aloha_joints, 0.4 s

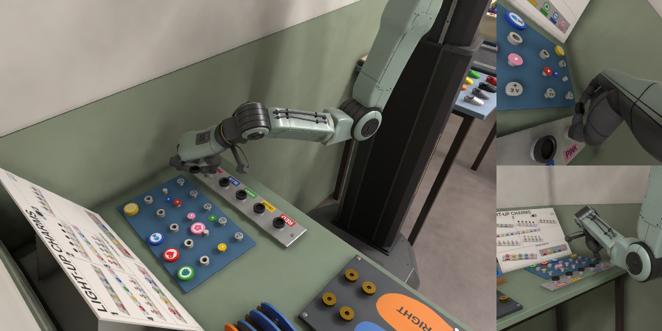R joints 22 10 102 -35 -77 18, 541 -321 857, -17 -33 -93, 66 -74 14, 13, tips 22 34 128, 23 78 130, 8 53 80, -13 49 72. Torso joints 649. Camera 1038 282 1535, -58 -48 -65, -65 76 1
[0.389, 0.170, 1.778, -0.610, -1.335, 0.315, 0.11, 0.022, 0.034, 0.128, 0.023, 0.078, 0.130, 0.008, 0.053, 0.080, -0.013, 0.049, 0.072, 0.649]

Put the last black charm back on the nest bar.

[0.353, 0.047, 1.878, -0.676, -1.261, 0.149, 0.08, 0.022, 0.035, 0.127, 0.024, 0.075, 0.129, 0.008, 0.053, 0.080, -0.013, 0.049, 0.072, 0.649]
